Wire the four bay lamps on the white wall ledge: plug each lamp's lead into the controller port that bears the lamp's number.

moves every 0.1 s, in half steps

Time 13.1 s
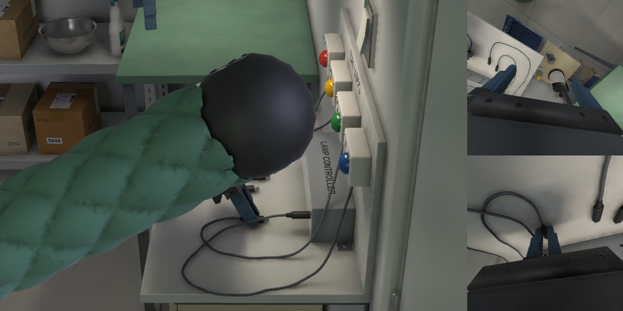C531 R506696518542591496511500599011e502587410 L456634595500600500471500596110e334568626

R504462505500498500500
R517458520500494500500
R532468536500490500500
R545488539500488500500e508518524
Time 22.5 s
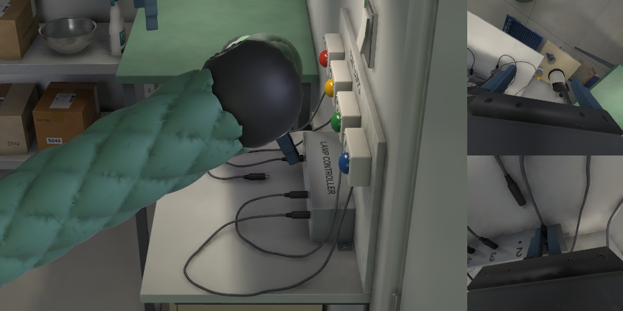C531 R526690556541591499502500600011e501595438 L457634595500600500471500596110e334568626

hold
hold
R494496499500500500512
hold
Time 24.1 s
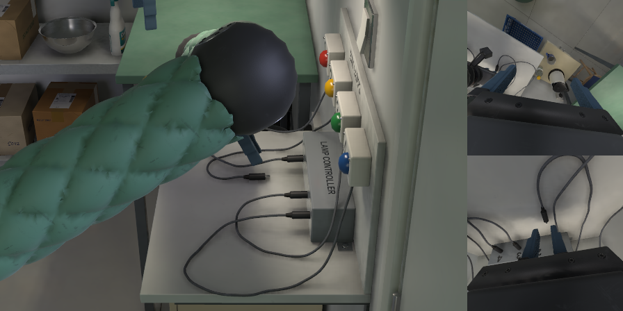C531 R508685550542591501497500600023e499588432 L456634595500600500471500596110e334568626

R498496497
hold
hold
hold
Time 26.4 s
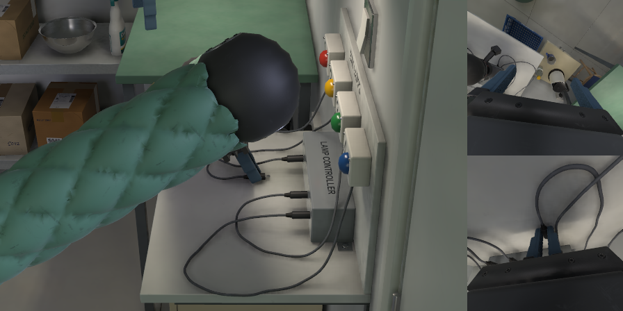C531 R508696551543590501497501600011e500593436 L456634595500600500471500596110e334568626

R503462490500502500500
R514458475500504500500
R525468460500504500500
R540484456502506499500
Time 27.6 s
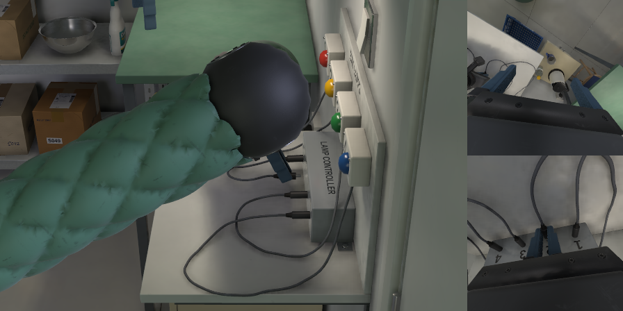C531 R521690542543590499502500600011e502591425 L456634595500600500471500596110e334568626

hold
R506496498
R513496498
R518496497
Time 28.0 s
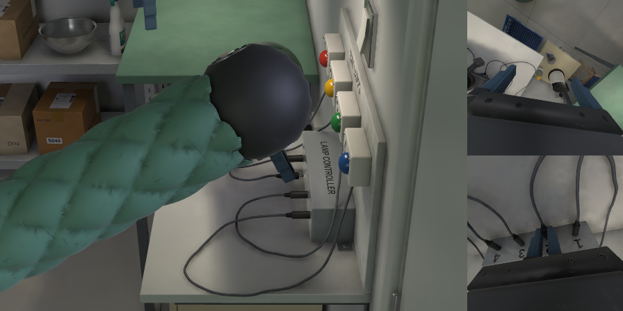C531 R523690542543590499502500600011e502591425 L456634595500600500471500596110e334568626

R518496497
R520496497
R523498498
R523498498
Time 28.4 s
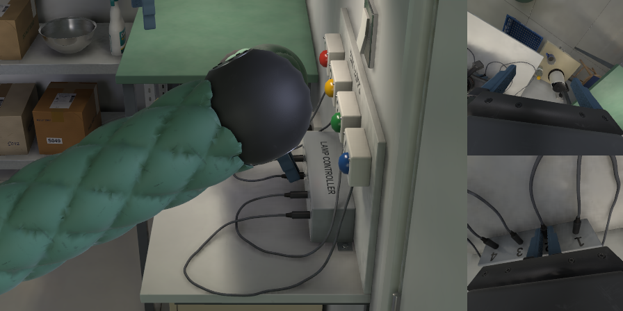C531 R525690541541591498502501600011e503593424 L456634595500600500471500596110e334568626

R516498498
R503498498
R496496498
R493496498
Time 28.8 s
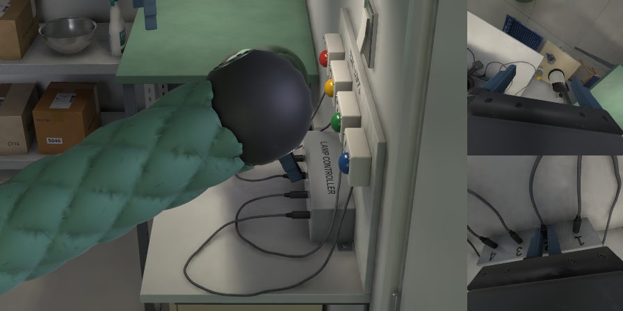C531 R526690541542591499502501600011e503592424 L457634595500600500471500596110e334568626

hold
hold
R495496496500500500519
hold
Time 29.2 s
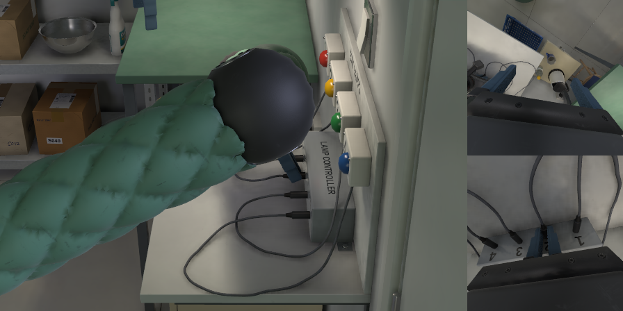C531 R526690541543590499502500600011e502592424 L456634595500600500471500596110e333568626

hold
hold
R498496497
R490482497
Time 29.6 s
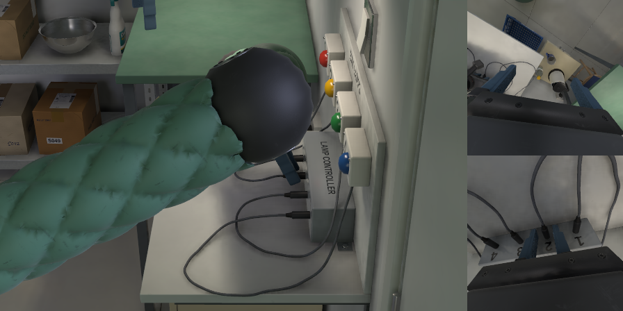C531 R525690541543590499502501600030e502592424 L456634595500600500471500596110e334568626

R478464497500500500540
R455450493500500503540e488476501
R435444488500500507540e486472498
R421446486501502512540
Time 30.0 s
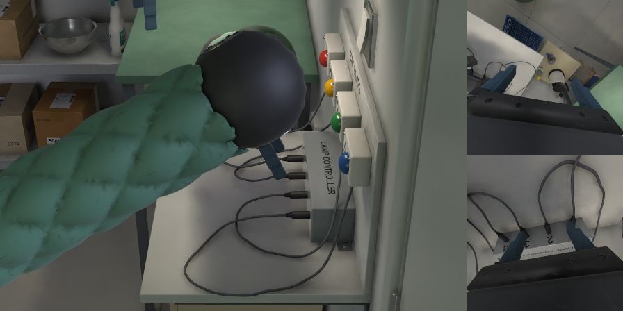C531 R516681540541591499502501600091e499586422 L456634595500600500471500596110e333568626

R414454484502502516500
R411460483501500519500
R410464482500500520500e499496491
R411466483499500518500e496494495
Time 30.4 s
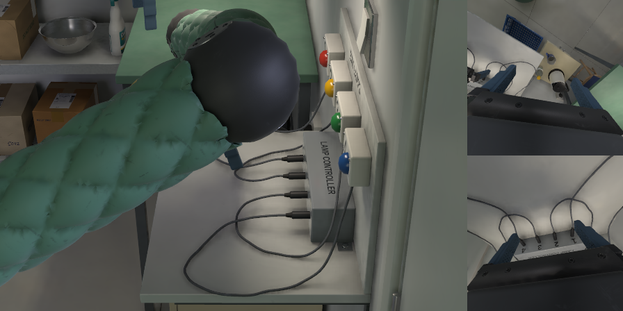C531 R497672537529596499502500600110e498582418 L456634595500600500471500596110e334568626

R418470486502500516500e499496498
R429476487501500512500
R450484489500500507500
R472492493
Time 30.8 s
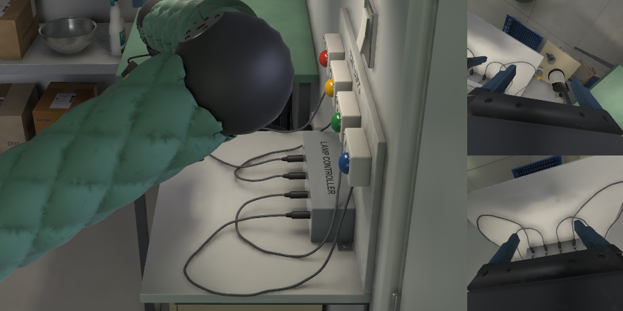C531 R483667535521598500502500600110e497579416 L456634595500600500471500596110e334568626

hold
hold
hold
R498496497
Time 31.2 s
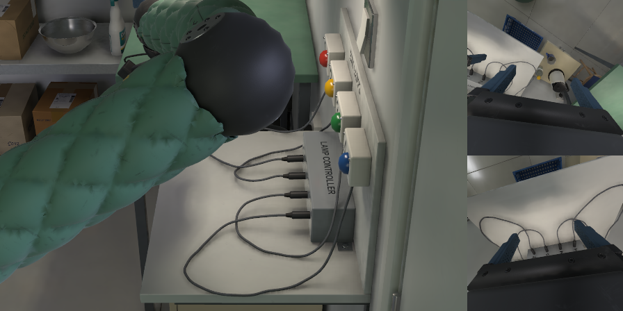C531 R482667535520598500502500600110e497579416 L456634595500600500471500596110e334568626

hold
hold
hold
hold
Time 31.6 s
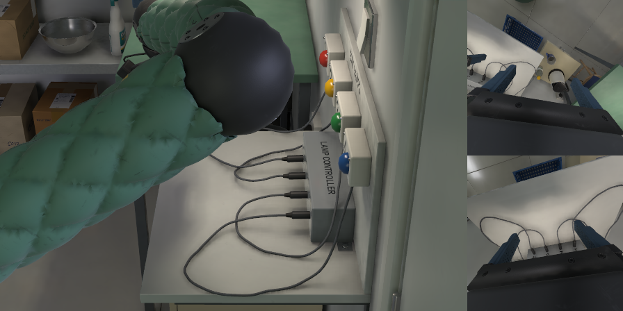C531 R482667535520598500502500600110e497579416 L456634595500600500471500596110e334568626

hold
hold
hold
hold
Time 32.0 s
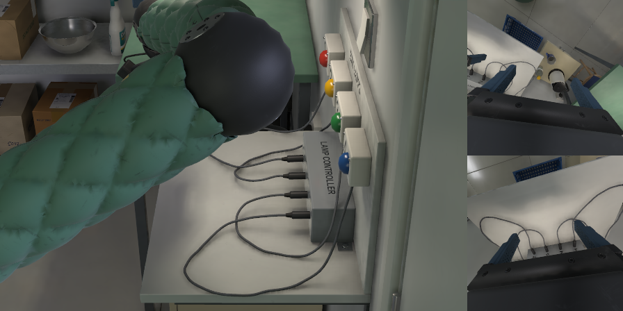C531 R482667535520598500502500600110e497579416 L456634595500600500471500596110e334568626

done
